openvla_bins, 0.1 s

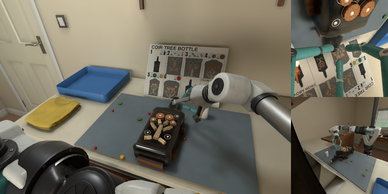R 155 24 746, -23 16 96, -58 -81 -1, 28, tips 0 -20 199, 17 10 199, -19 11 198. Camera 576, -7 -83 -55

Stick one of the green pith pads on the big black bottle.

116 127 131 120 122 98 48 128 128 128 128 128 128 128 128 128
